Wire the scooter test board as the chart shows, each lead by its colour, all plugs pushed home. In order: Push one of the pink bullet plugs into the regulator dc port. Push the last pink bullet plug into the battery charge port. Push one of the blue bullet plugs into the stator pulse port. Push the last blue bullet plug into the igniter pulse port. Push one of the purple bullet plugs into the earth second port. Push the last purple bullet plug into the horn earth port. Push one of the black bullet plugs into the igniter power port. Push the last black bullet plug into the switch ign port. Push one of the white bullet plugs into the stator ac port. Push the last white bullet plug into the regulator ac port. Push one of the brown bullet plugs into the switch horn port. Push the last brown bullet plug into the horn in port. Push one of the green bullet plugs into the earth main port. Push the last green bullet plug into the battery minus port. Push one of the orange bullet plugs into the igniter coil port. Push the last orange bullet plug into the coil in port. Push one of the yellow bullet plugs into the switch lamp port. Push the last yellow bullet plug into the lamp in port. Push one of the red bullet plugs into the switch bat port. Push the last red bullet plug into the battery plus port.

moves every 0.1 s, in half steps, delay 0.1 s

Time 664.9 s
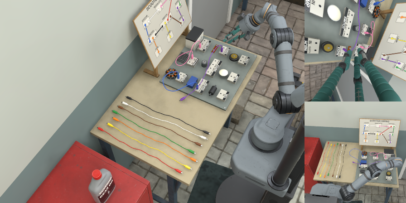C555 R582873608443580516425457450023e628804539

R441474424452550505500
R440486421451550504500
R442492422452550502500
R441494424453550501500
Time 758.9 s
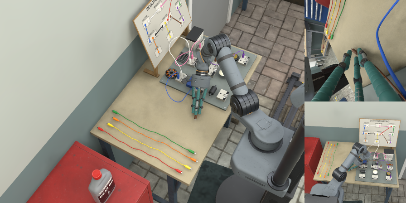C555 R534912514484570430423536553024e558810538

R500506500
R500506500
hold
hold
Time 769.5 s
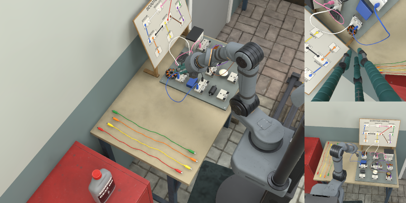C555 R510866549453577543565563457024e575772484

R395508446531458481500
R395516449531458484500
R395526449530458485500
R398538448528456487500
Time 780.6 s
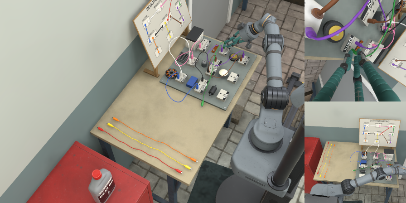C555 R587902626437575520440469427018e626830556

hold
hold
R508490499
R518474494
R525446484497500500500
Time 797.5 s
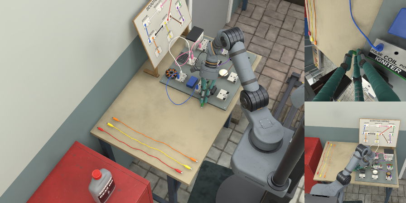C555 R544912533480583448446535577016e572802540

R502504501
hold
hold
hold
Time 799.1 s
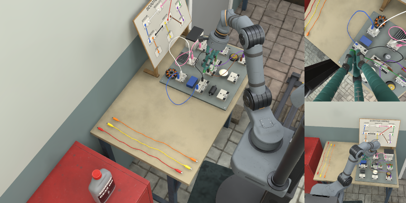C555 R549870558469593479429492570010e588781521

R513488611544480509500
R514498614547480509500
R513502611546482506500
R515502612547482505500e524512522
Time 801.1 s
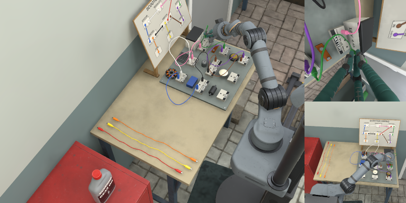C555 R559895642458570558411455491010e601813549

hold
hold
hold
R496510499505500497500
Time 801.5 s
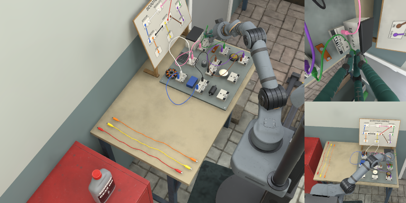C555 R559895642458570558411455491010e601813549

R493520497509500492500
R495522496
R496516499503500497500
R497514500
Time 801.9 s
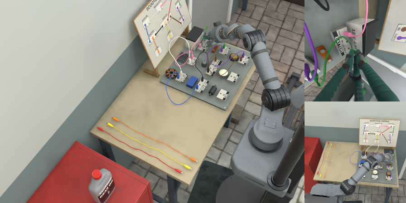C555 R558898642461569561410459489010e600815548

R500512500500500500495
R502510501502500501495
R500514500500500500495
R501522498
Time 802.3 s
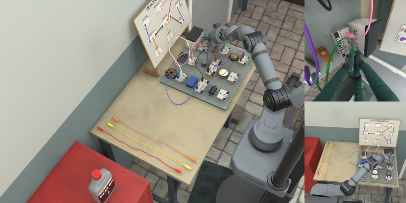C555 R558900642461568562410459488009e601818548

R500532497
R501534496
R501534496
hold
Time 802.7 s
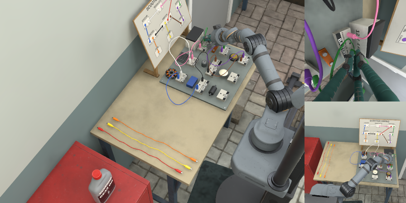C555 R558902642461567563410458488008e602821548

R501524496
R500514497
R500504497
R500502497
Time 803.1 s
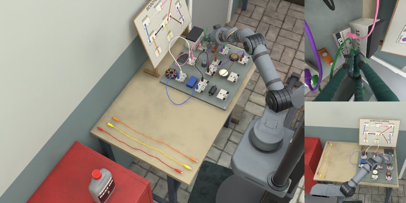C555 R558902642461568563410459488008e602821548

hold
R500502497
hold
R498502499500500500510
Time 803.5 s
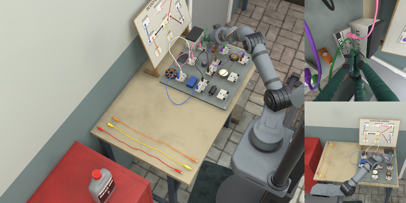C555 R558902642461568562409459489008e601820549

hold
hold
hold
hold
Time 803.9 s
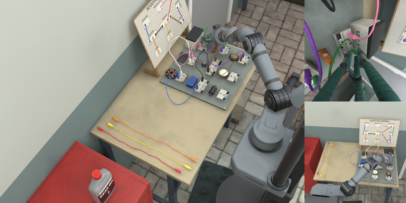C555 R557903641461568562409459489019e601820548

hold
hold
R506490492
R511474480
R515446468
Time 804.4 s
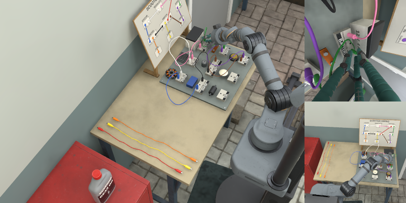C555 R558901640461568562409459489019e601819548

R510420459501498498505
R494400457503490493500
R477392456506482487500
R452410441511474480500
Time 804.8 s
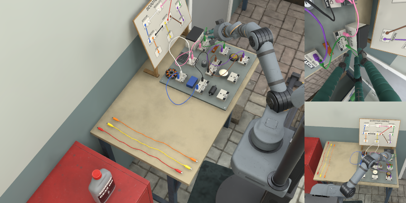C555 R559885633461568562409461485024e604804540

R435434425514466476500
R430460418518460471500
R429480420522456466500
R426494420524452463500
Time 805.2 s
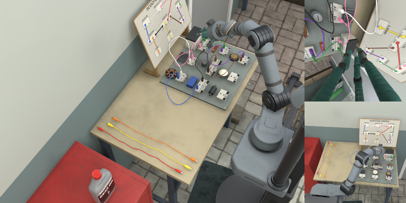C555 R545869616458568560412484456024e600789528

R426498420526450464500
R429498422526448464500
R432498422528450466500
R429500422526450467500
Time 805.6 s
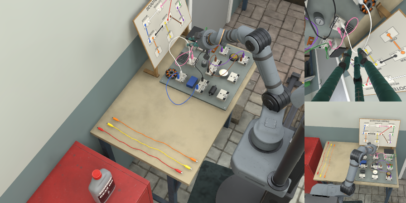C555 R529868599454568557435519426024e594786519

R429500422526450467500
R428498424529450467500
R426498423531452468500
R428500424531452468500
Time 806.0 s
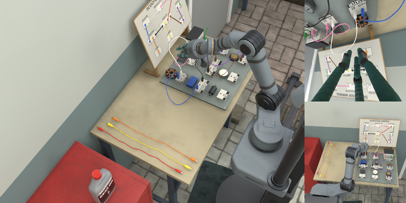C555 R513868582450567554475548416024e586782512

R426500423531452468500
R426498423532452469500
R426498423534452471500
R427498421534452471500
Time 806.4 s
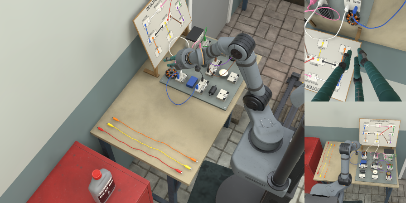C555 R499867567446567551513567427024e574778503

R426500420534452471500
R426504420534452471500e444500458
R426510420537452470500e442504461
R427518421538452472500
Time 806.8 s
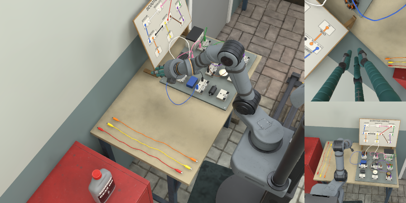C555 R481867547442566547555575463024e562777494

R427526421537452473500
R427534421538452474500
R431540424538452474500
R432550425536456478500
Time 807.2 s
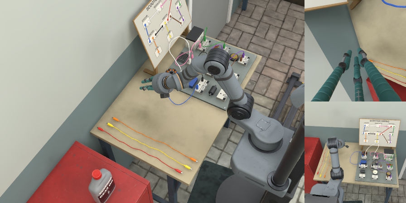C555 R465874529439566544576565509024e548779486

R432560425535458479500
R431570424531464481500
R432576425525470484500
R434580432519478489500
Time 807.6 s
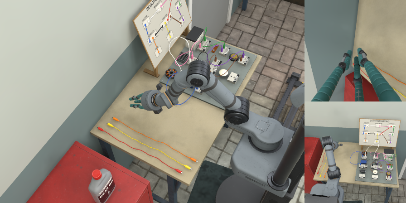C555 R451886515436565542577548543024e529788478

R440578441512486494500
R453564462506492499500
R470548483
R484532497
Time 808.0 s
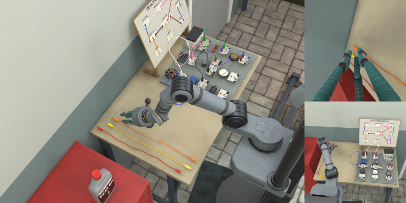C555 R438902502435564541573538557024e512802470

R490520502
hold
R500502503
R502500501500500500500
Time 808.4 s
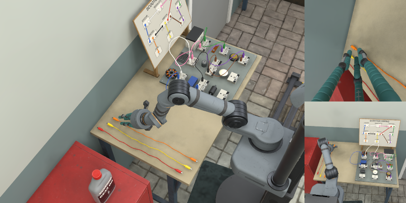C555 R436907502435564540573539557024e509807470

R500500500
hold
R499500502
R487504507
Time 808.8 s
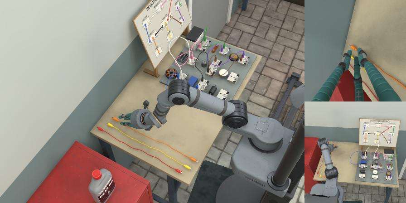C555 R436907502435564540573538557024e509807470

R475508516498502499500
R468516518
R469522516
R478520511
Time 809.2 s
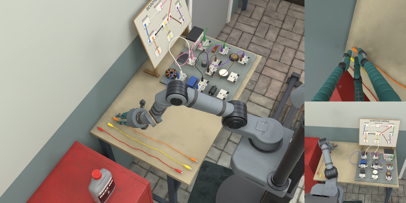C555 R430910506436565541574538556024e507810471

R489514507
R496508502
R500506500500500500497
R501506498
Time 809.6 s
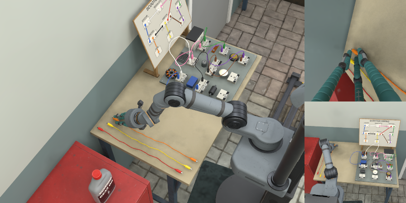C555 R428913507435565541573538556024e505814472

R500508497
R500508497500500500500
hold
hold
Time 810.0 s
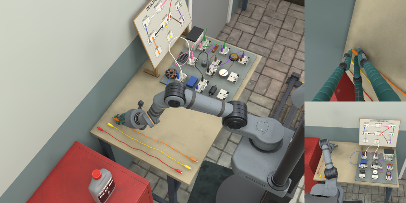C555 R428913507435564541573538556020e505814472

R498508499498500499490
R498508499498500499490
R498508499498500499490
R498506499500500500492
hold
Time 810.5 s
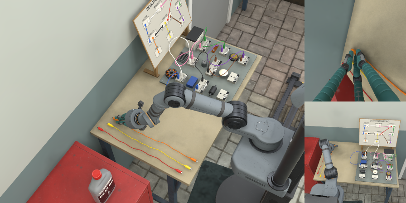C555 R428913507435564541573538556011e505815472

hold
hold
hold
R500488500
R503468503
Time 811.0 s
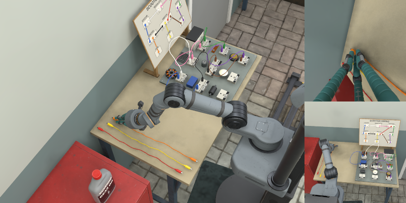C555 R428914507435564541573538556010e505815472

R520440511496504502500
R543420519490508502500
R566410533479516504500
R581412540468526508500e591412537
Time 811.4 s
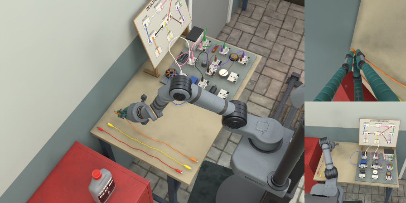C555 R433902509436565541574541553010e511804473

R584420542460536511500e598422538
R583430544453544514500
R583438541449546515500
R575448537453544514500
